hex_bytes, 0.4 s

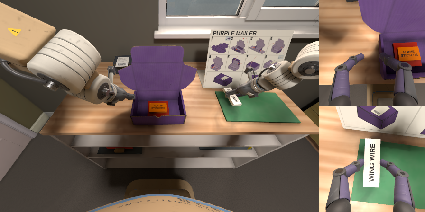R 369 418 417, -3 87 50, 100 0 6, 35, tips 0 -26 146, 0 26 146. L -155 355 338, -1 80 60, 100 0 1, 37, tips 0 27 146, 0 -27 147. Base. Head 0 50. Camera 472, 0 77 64, 100 0 0

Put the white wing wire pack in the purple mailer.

84B80276C800800800D77800800800800800800800800800800800800B44800800800800800800800800800800800
